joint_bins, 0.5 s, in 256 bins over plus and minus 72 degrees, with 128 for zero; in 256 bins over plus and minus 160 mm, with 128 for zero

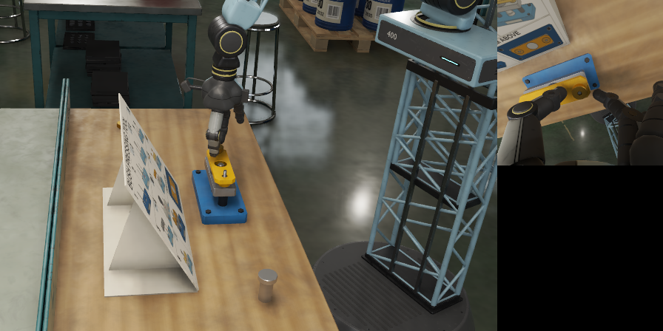R joints 4 49 -7 108 12 23 116, 680 -105 137, 1 -1 -100, -71 -70 0, 47, tips 0 -37 176, 30 124 157, 0 34 178, -30 124 157. Torso joints 701. Camera 1528 1165 928, -52 -70 -49, -83 56 9

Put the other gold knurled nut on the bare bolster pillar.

141 126 144 128 100 129 80 77 128 128 128 128 128 128 128 128 128 128 128 128 128
